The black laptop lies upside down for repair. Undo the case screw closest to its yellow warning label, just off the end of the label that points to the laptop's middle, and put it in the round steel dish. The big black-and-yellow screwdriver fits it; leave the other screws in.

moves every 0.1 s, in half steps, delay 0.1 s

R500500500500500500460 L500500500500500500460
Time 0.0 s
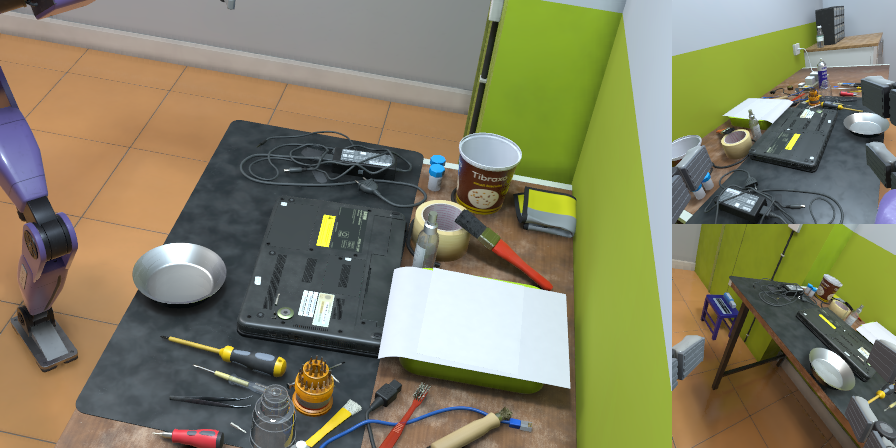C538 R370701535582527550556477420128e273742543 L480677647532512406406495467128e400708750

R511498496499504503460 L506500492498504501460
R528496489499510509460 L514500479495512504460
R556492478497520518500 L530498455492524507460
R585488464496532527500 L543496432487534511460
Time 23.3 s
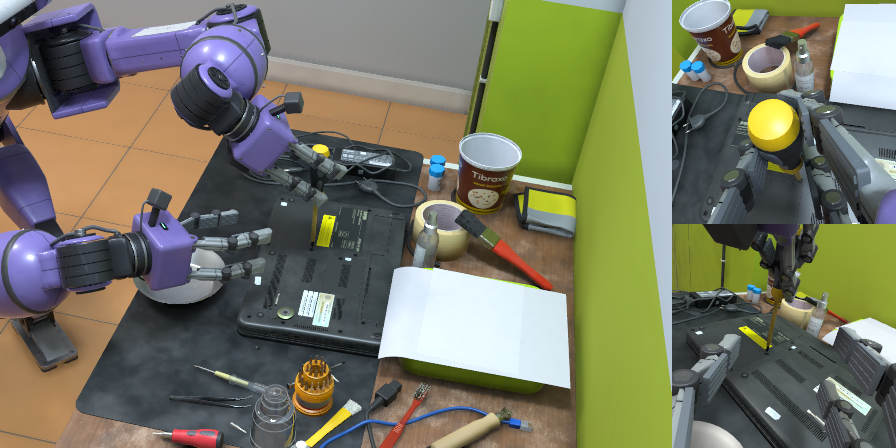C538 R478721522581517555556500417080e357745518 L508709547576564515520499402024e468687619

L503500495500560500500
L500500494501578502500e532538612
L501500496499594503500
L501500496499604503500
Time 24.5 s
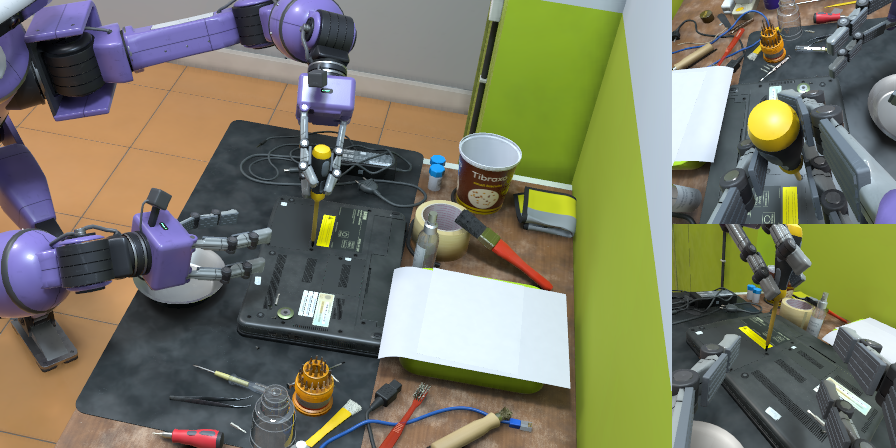C538 R478721522582517555556500417080e356745518 L506709545487565425401499516024e476700659

L495496497498572501500
L495500497500558500500
L495500497500540500500
L495500497500524500500
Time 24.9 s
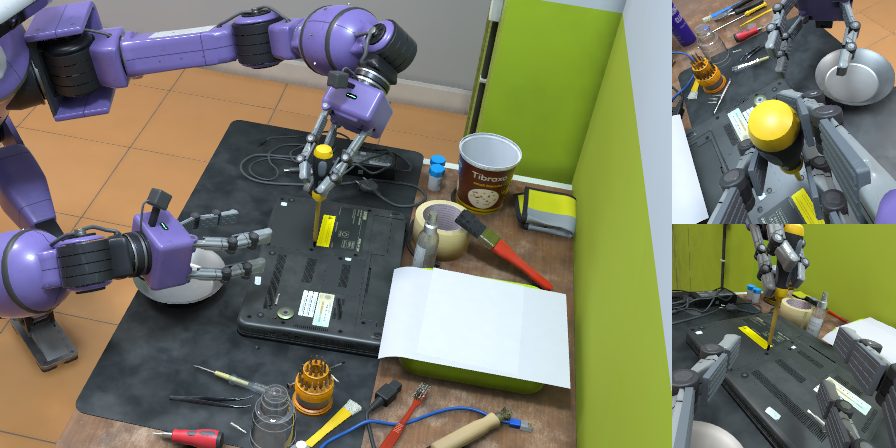C538 R478721522582517555556500417080e357745518 L505709544455564437418499558024e476699638

L498504501
L498506501503502501500
L500508500
L500508500
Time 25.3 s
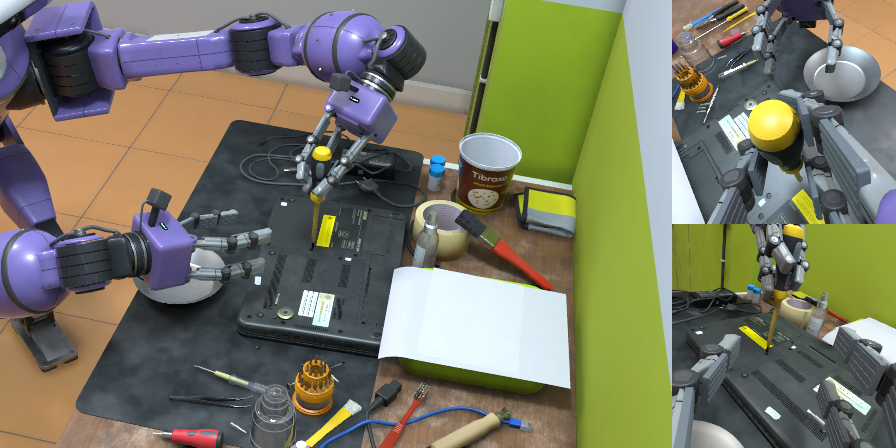C538 R478721522582517555556500417080e356745517 L505710545452564440421498561024e476699635

L500506500
L500504500500500500500
hold
hold
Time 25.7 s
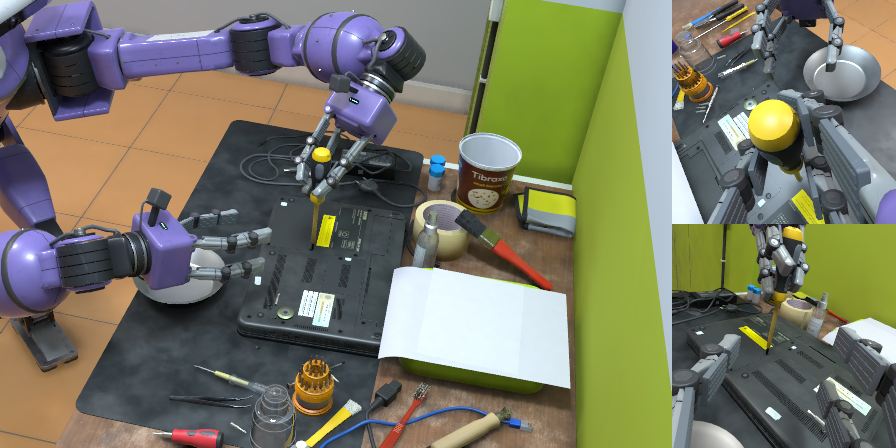C538 R478721522582517555556500417080e357745518 L505710545452564440421499561024e476699635

L500500500
L499496498500500500500
L499492498
L497490499499502498500
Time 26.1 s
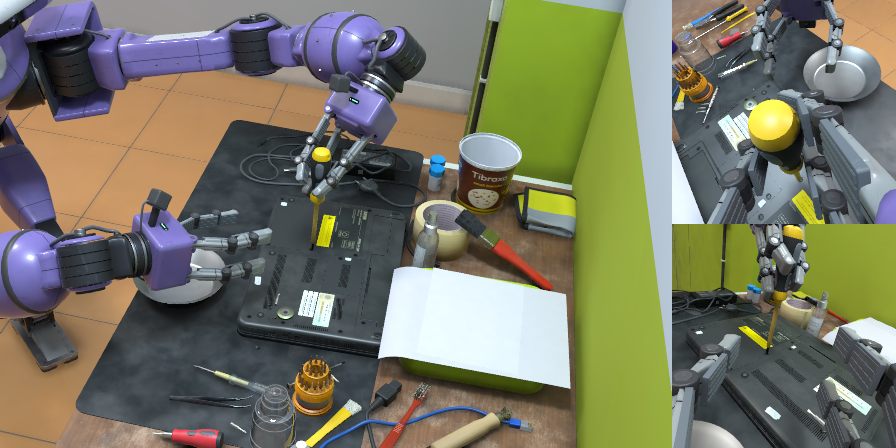C538 R478721522581517555556500417080e357745518 L505709544452564440421499561024e476699635

L497496499
L500504500
L500508500
L500506500
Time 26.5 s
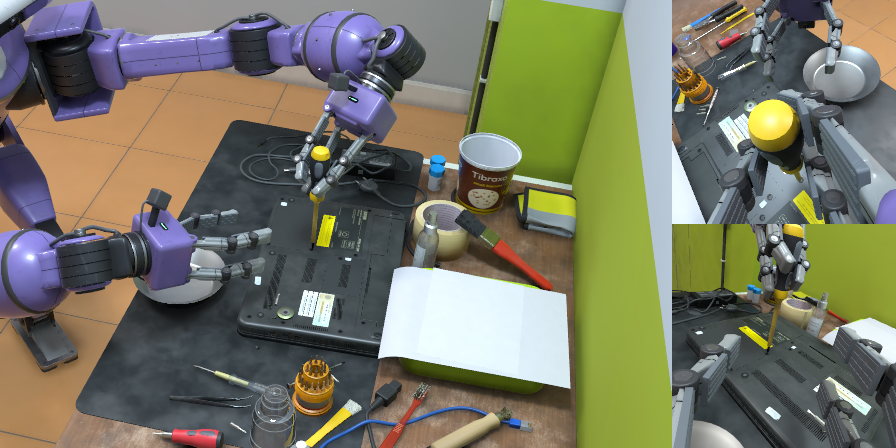C538 R478721522582517555556500417080e357745518 L505710544452564440422499562024e476699635

L500504500
L501504502
L500504500
hold
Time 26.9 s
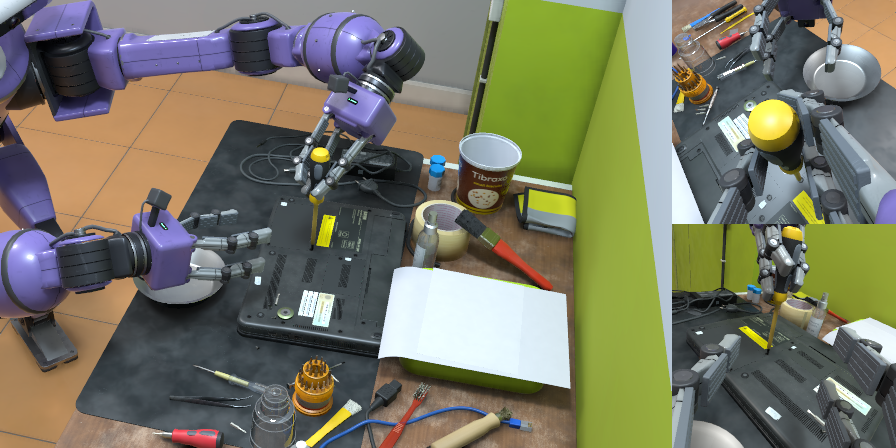C538 R478721522582517555556500417080e357745518 L504710544452564440422500562024e476699635

hold
L501500502501500502500
L503496501499498503500
L503492501499498503500
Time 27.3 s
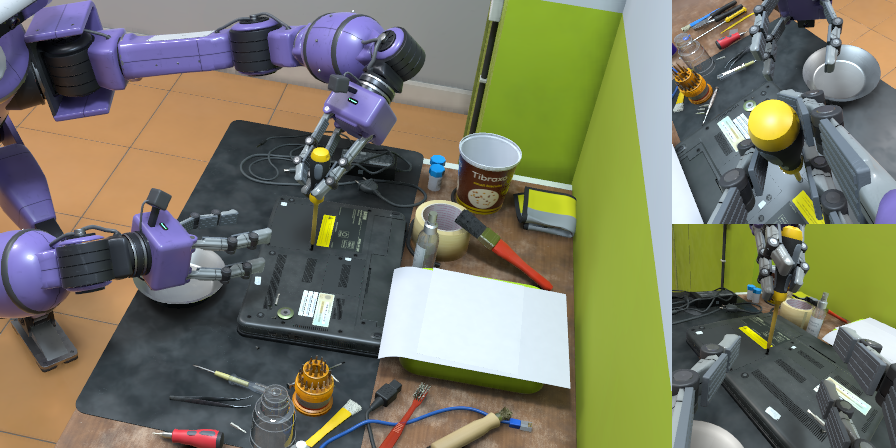C538 R478721522582517555556500417080e357745518 L505710544452563439421499562024e476700635

L501492502
L498498501
L500504500
L501506502
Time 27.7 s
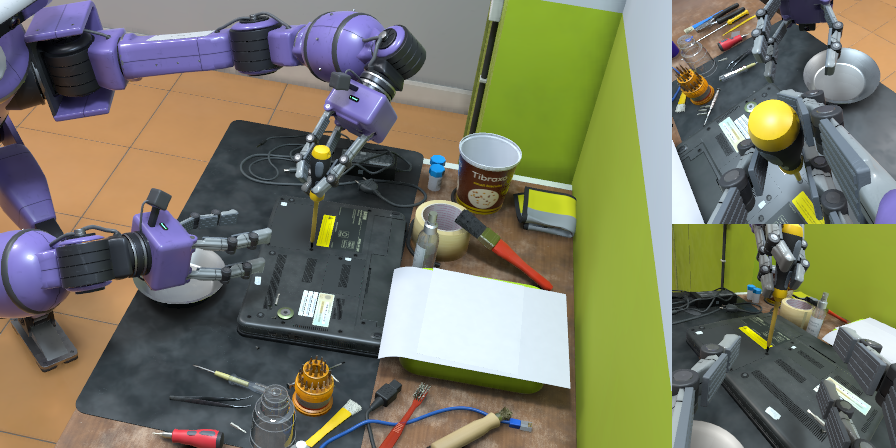C538 R478721522582517555556500417080e357745518 L505709545452563439421499561024e476699635

L500506500
L500508500
L500508500
hold
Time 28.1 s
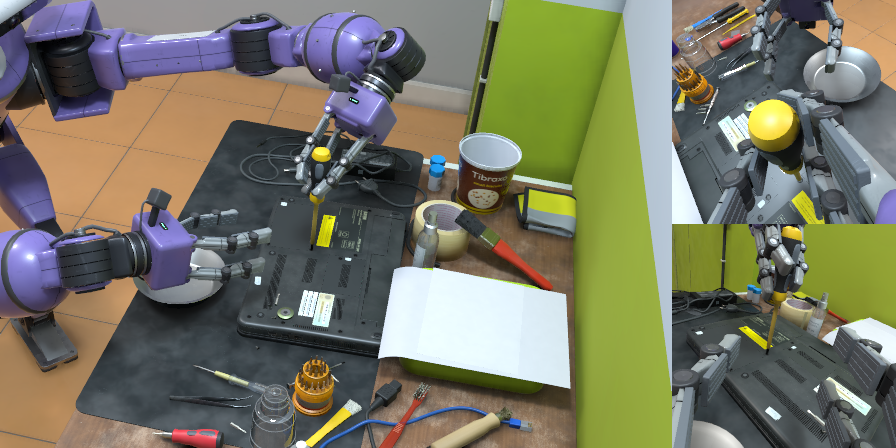C538 R478720522582517555556500417080e357745518 L505710545452563439421499561024e476700636

hold
L499508498502496499500
L497510497502490499500
L501510496502482499500
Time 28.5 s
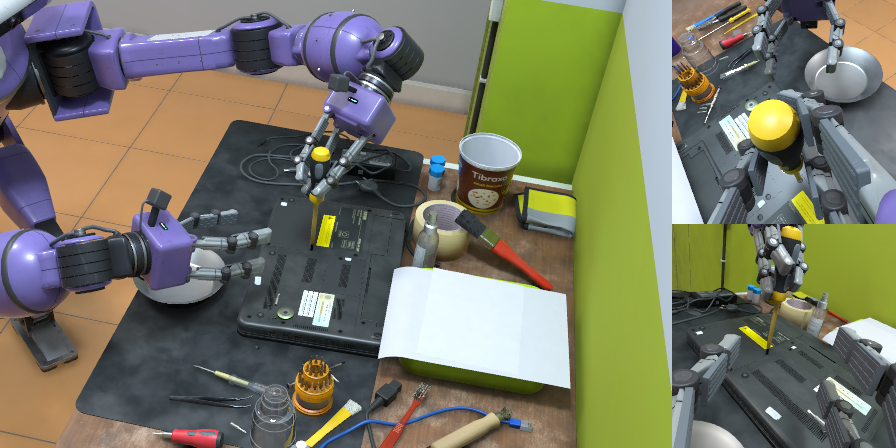C538 R478721522581517555556500417080e357745518 L504710545454563437419500558024e476700639

L503510497503472501500
L506508498501460502500
L504508499500450500500
L504508501502440499500
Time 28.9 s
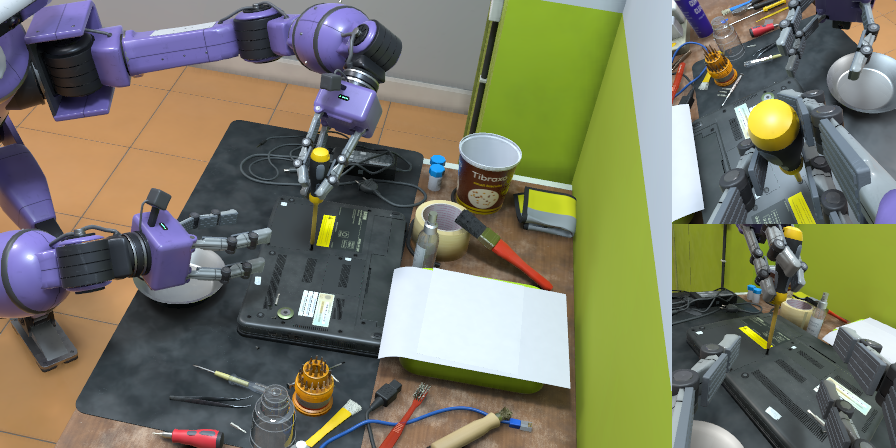C538 R478721522581517555556500417080e357745518 L505710544475563426405500532024e476701655

L506510500503432501500
L507510502503426501500
L507510502503426501500
L505510503503426501500
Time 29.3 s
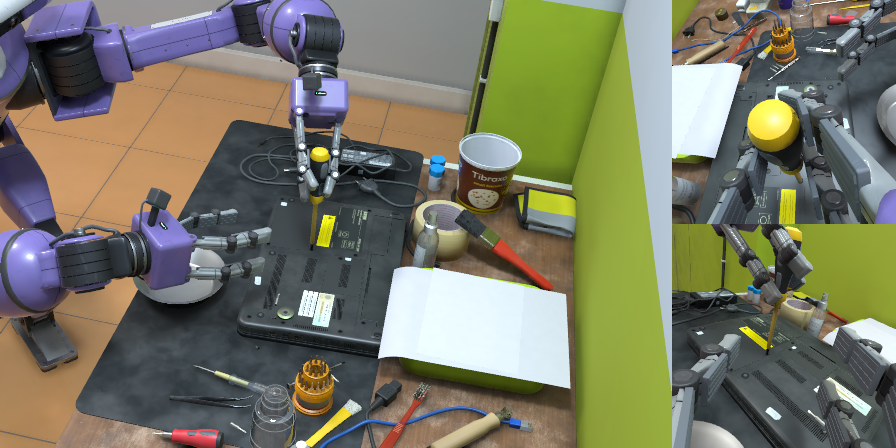C538 R478721522581517556556500417080e357745518 L506710544517563424402500478024e474700667

L507510502501424504500e502488479
L507508502501422504500e506486454
L505508503503422501500e508484432
L505506503500420500500e505478412
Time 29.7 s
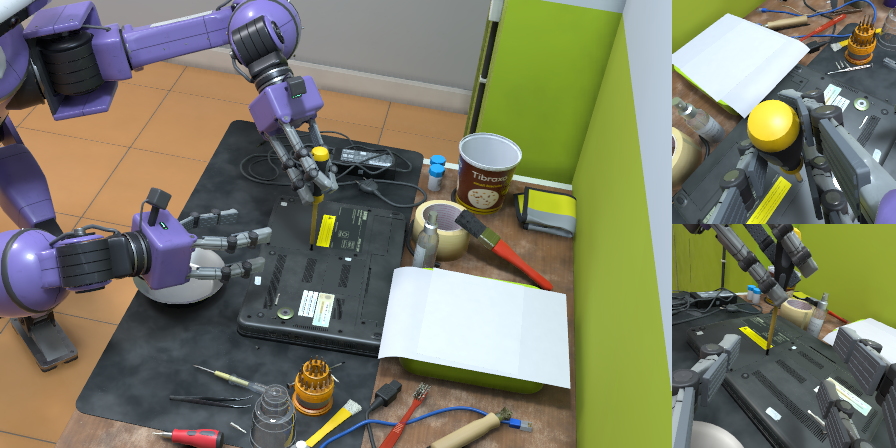C538 R478721522581517555556500417080e357745518 L507710545556563446431499428024e475697658

L504506505500418500500
L504506505500420500500
L503506503500424500500
L501504504500432500500
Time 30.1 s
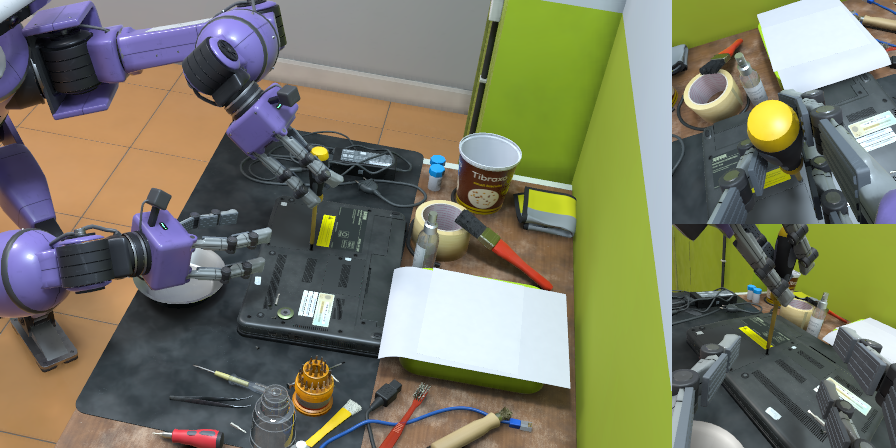C538 R478721522582517555556500417080e357745518 L508710546576563487484499401024e474693635

L499504504500442500500
L499504504500454500500e479488435
L501504502500464500500e480484450
L501504502500474500500e483482466
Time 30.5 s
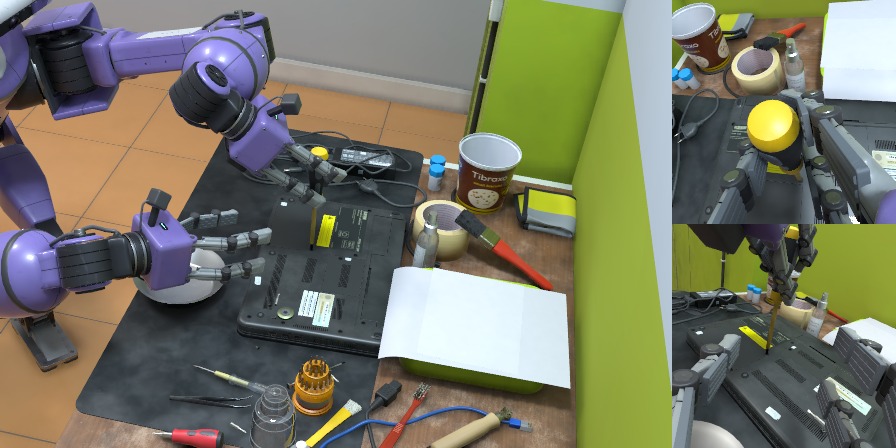C538 R478721522582517555556500417080e357745518 L508710547576563513517499401024e471691622

L500504500500484500500e487482485
L501498502
L500492500
L500490500500506500500
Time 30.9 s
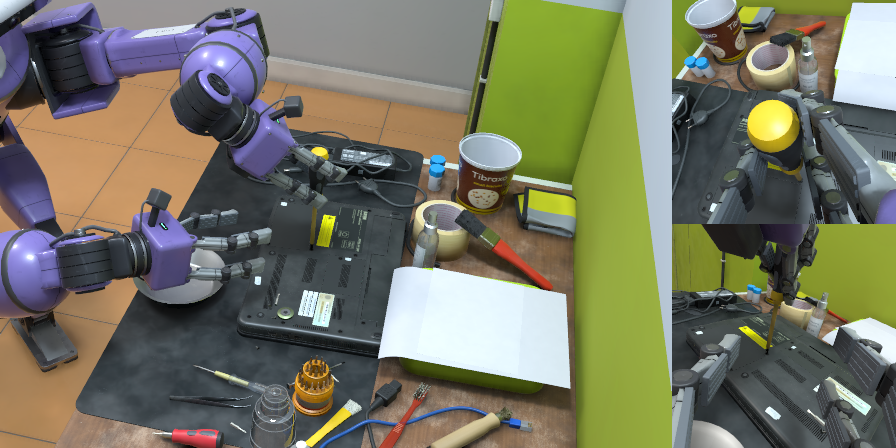C538 R478721522582517555556500417080e357745518 L508710547575564520527499404024e468688617

L500494500500514500500
L502498499500530500500
L503500495500546500500e519502567
L501500496498564501500
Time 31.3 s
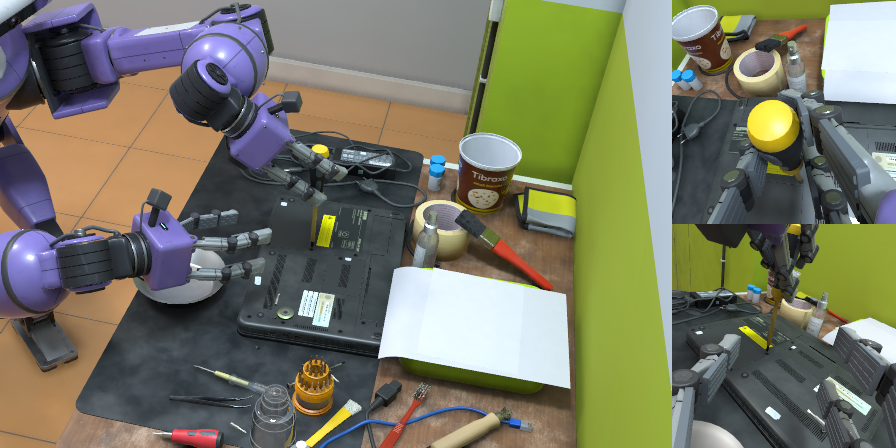C538 R478721522581517555556500417080e357745518 L508709546578563503505499400024e471688626

L498502494499582503500e531538616
L498502494501596502500
L498500494500604500500
L496498495498600501500
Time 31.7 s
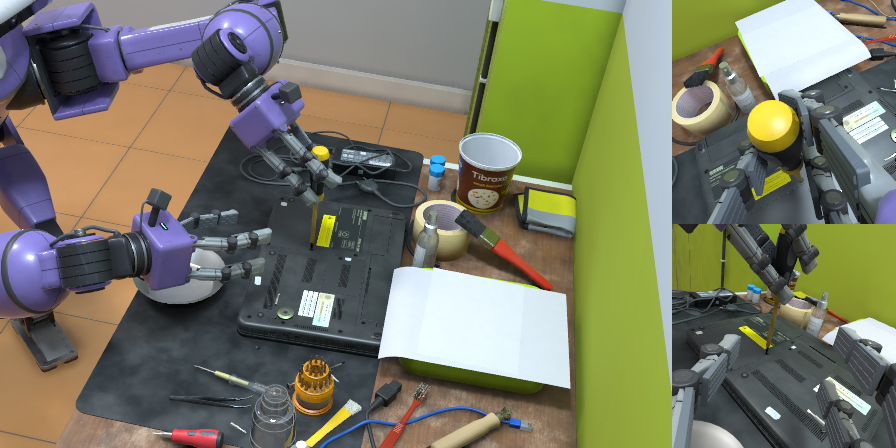C538 R478721522582517555556500417080e356745517 L508709545561564453439500421024e475696654

L494498496499590503500
L494498496499582503500
L497498497498578501500
L497496499498578501500
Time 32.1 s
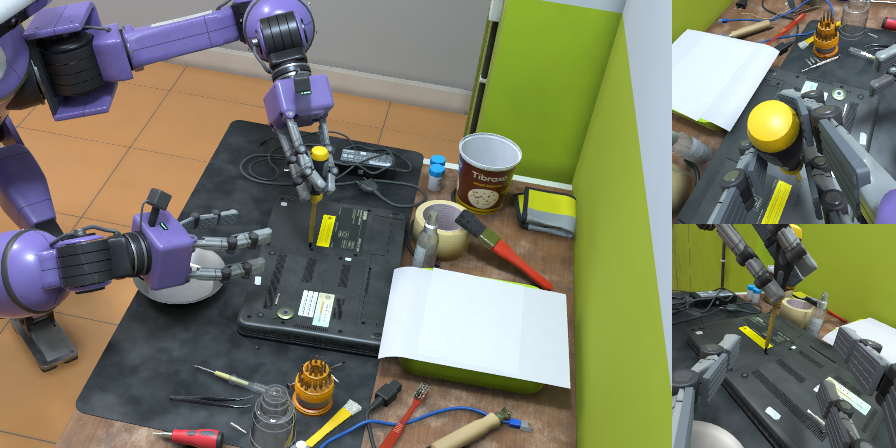C538 R478721522582517555556500417080e357745517 L506709544525564428406499466024e474699665

L497498499498580501500
L497500499498582501500
L496498499498580501500
L493498498500570500500e506496393
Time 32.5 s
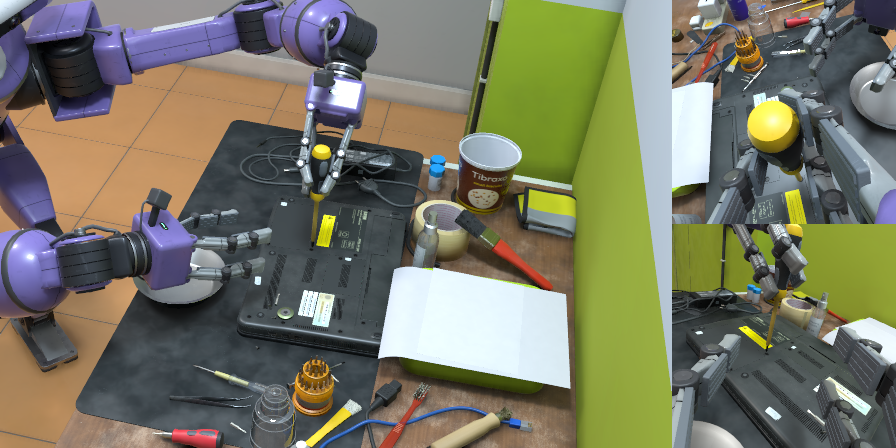C538 R478721522582517555556500417080e356745517 L506709544473563427406499534024e477701653

L493500498500554500500
L496500499500536500500
L498504501502522499500
L497506499
